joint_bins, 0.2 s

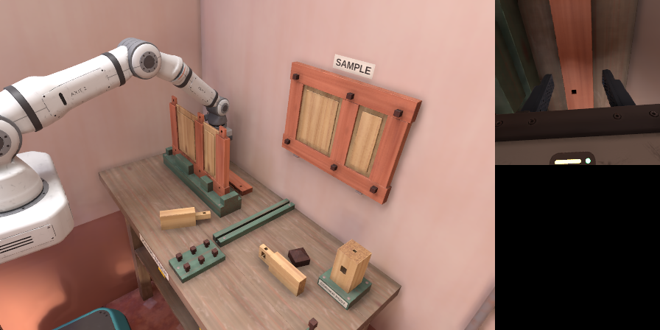R joints -13 70 61 -1 49 -79, 735 159 843, 0 -1 -100, 100 5 0, 66. Torso joints 608. Base. Camera 148 -809 1503, 52 68 -52, 81 -58 5

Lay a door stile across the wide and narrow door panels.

128 132 126 128 126 128 152 128 128 128 128
